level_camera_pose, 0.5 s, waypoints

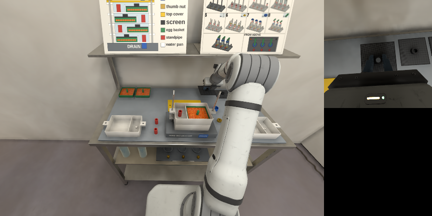R 329 489 732, 0 84 54, 100 1 -1, 25. Base. Head 1 43. Camera 572, 0 68 73, 100 0 0
R582622433500584554600501499025 B500500500 E500500

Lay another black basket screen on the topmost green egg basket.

R557602400500586551600501499000
